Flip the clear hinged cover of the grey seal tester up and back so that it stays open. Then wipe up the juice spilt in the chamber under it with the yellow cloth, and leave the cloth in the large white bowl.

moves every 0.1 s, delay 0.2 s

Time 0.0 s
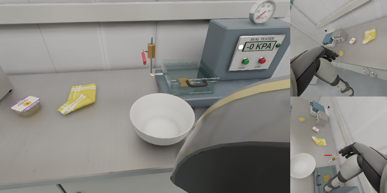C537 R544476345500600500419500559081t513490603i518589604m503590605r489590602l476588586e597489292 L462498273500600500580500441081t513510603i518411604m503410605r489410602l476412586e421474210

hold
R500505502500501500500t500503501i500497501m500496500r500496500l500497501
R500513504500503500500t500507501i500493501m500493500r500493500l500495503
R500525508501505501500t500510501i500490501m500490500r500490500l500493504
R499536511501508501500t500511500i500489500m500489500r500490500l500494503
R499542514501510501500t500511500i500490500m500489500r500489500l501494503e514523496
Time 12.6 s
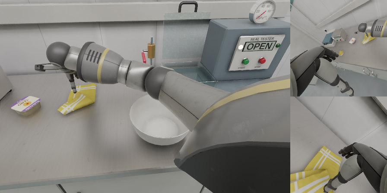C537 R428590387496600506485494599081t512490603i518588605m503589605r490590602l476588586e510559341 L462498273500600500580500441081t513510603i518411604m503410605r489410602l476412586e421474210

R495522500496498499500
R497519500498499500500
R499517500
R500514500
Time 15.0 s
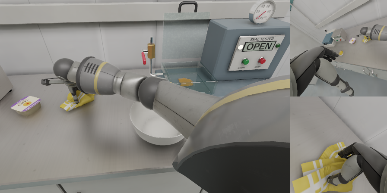C537 R425606387497600496481503598058t512506605i517583606m504571606r490567602l477570592e506565338 L462498273500600500580500441081t513510603i518411604m503410605r489410602l476412586e421474210

Rt500499500m500495500r500495500l500494500
Rm500494500r500495500l500494500
Rm500494500r500495500l500494500
Rm500494500r500494500l500495500
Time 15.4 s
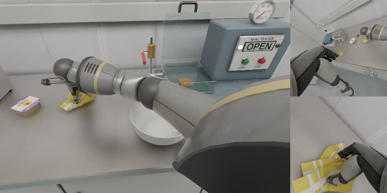C537 R425606387497600496481503598057t512506605i517583606m504567606r490561602l477565591e506565338 L462498273500600500580500441081t513510603i518411604m503410605r489410602l476412586e421474210

Rm500494500r500494500l500495500
Rm500494499r500494500l500495500
R501504500m500493499r500494500l500495500
R501501500m500494499r500494500l500495500
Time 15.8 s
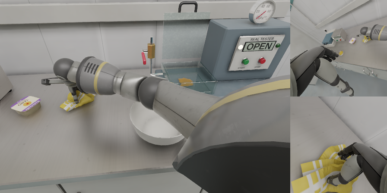C537 R425606387497600496481503598055t512505605i517583606m504562606r490554603l477558591e506565338 L462498273500600500580500441081t513510603i518411604m503410605r489410602l476412586e421474210

R501496499m500494500r500494499l500495500
R501487499502500500500m500495500r500494499l500496500e503493504
R501478500m500495500r500494500l500496500e504489505
R502471500503500500500m500495500r500495500l500496500
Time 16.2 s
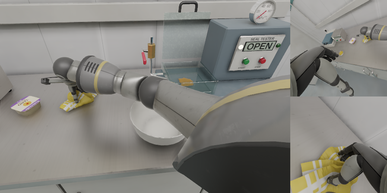C537 R425604387497600496481503598052t512505605i517584606m504556605r490547602l477552592e506564338 L462498273500600500580500441081t513510603i518411604m503410605r489410602l476412586e421474210

R503467500504500501500m500495500r500495500l500496500
R506463501504500501500m500495500r500495500l500496500
R508461500504500501500m500495500l500495500
R508464500504500501500m500495500l500495500
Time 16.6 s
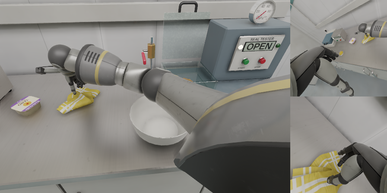C537 R426591387496600501481498598049t512505605i517584606m504550605r490541602l477547592e508560340 L462498273500600500580500441081t513510603i518411604m503410605r489410602l476412586e422474210

R507471500504500500500m500495500r500503500l500498500
R505480501t501514499i500496501m500497498r500523500l499516501
R503488500501500500500t500503500i501502500m500498500r499513500l499513501
R502494500t500504500i501499499m500499500r500498499l500498499
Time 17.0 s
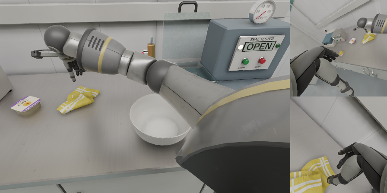C537 R429576387495600508481492598046t512506605i517584606m504544606r490540602l477543592e511555343 L462498273500600500580500441081t513510603i518411604m503410605r489410602l476412586e421474210

Rt500503500i500501499r500493499l501491499
Rt500508500i500501499r501494499
Rt500508500r500496500l501496500
Rt500507500i500503498l500498500
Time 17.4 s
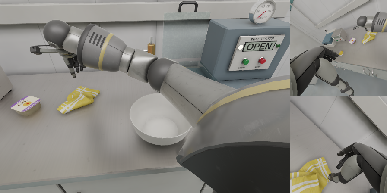C537 R430574387495600508481491598034t513515605i517579607m504542605r489546602l477546592e512554343 L462498273500600500580500441081t513510603i518411604m503410605r489410602l476412586e421474210

Rt500506500i500506498r500497500
Rt500506500i500508498
Rt500506500
Rt500506500
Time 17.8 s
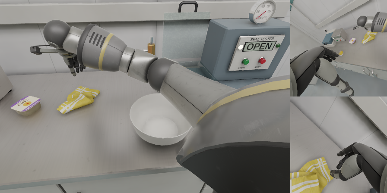C537 R430574387495600508481491598027t513523605i517582606m504542605r489542602l477544592e512554343 L462498273500600500580500441081t513510603i518411604m503410605r489410602l476412586e421474210

Rt500506500
Rt500506500
Rt500505500
Rt500505500
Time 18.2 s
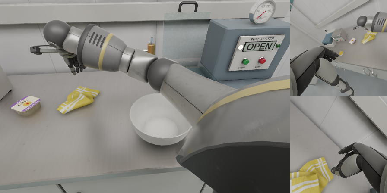C537 R430574387495600508481491598022t513530605i517587605m504542605r489542602l477544592e512554343 L462498273500600500580500441081t513510603i518411604m503410605r489410602l476412586e421474210

Rt500505500
Rt500508497i500496501m500498499r500513501l499510501
Rt502519491i500488503m500494497r500516500l500516500
Rt500501500i500499500m500499500r500498500l500501500
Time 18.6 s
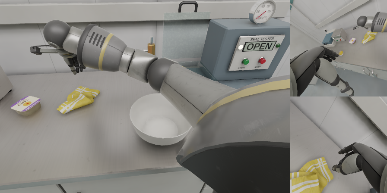C537 R430574387495600508481491598016t513536605i517586605m504542605r489544602l476546592e512554343 L462498273500600500580500441081t513510603i518411604m503410605r489410602l476412586e421474210

Rt499497502i500499499r500494499l501492499
Ri500503498m500502501r500494499l501492499
Ri500502499r500496499l501495499
Ri500503498r500496500
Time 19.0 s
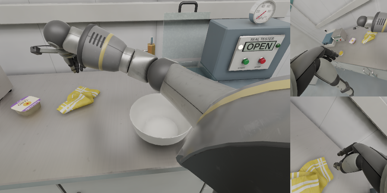C537 R430574387495600508481491598007t514540603i517580607m504540605r489546602l476547592e512554343 L462498273500600500580500441081t513510603i518411604m503410605r489410602l476412586e421474210

Rl500498500
hold
Rt499501499i500507498r500516500l499513501
Rt499498501i501508498r500510501l499512501
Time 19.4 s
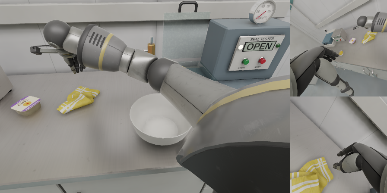C537 R430574387495600508481491598008t514539604i517579607m504541605r489542602l477544592e512554343 L462498273500600500580500441081t513510603i518411604m503410605r489410602l476412586e421474210

Ri501504499r501497500l500497500
Ri500501499r501494500l501492499
Rr500494499l501492499
Ri500497499r500496499l501497499
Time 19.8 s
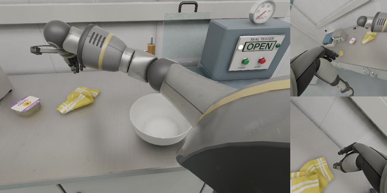C537 R430574387495600508481491598011t514539604i518584606m504541605r489548603l476549593e512554343 L462498273500600500580500441081t513510603i518411604m503410605r489410602l476412586e421474210

Ri500496500r500496500
Ri500496500
Ri500495500
hold
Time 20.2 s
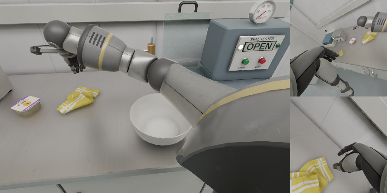C537 R430574387495600508481491598009t514538605i518580605m504541605r490543602l477544592e512554343 L462498273500600500580500441081t513510603i518411604m503410605r489410602l476412586e421474210

Ri500496500
Ri500495500
Ri500495500
Ri500495500
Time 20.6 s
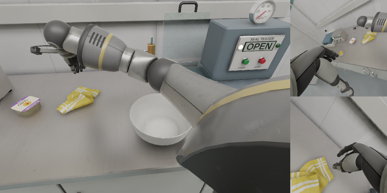C537 R430574387495600508481491598007t514538605i517575605m504541605r490542602l477544591e512554343 L462498273500600500580500441081t513510603i518411604m503410605r489410602l476412586e421474210

Ri500495500
Ri500495500
Rt499494500i500489500m500507500r500506500l500503500
R500502500t499487500i500486500m500512501r500512501l500509500e502498501
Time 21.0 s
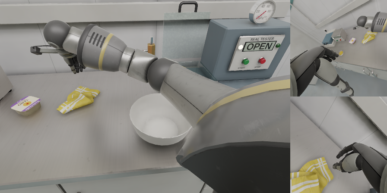C537 R430574387495600508481491598004t514538605i517568605m504541605r490542602l477544591e512554343 L462498273500600500580500441081t513510603i518411604m503410605r489410602l476412586e421474210

R501505499500499500500t499486500i500492500m500514501r500514500l499513500
R501507499500498499500t499485500i500501500m500513501r500509499l499513500
R501508499499498499500t500487500i500508500m500512500r500509499l500511501
R500507499t500487500i500510500m500512500r500509500l500512500
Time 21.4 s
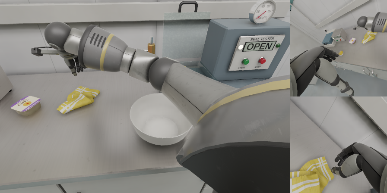C537 R430575387495600508480491598016t513526605i517556606m504553606r490554603l477554592e513554343 L462498273500600500580500441081t513510603i518411604m503410605r489410602l476412586e421474210

R501507500499499500500t500488500i500511500m500512500r500511501l501511500
R501507499499498499500t500488500i500511500m500511500r500512501l500512499
R501508499499498499500t500488500i500511500m500511500r500513500l501510499
R501507499499498500500t500488500i500511500m500511500r500514499l500509498
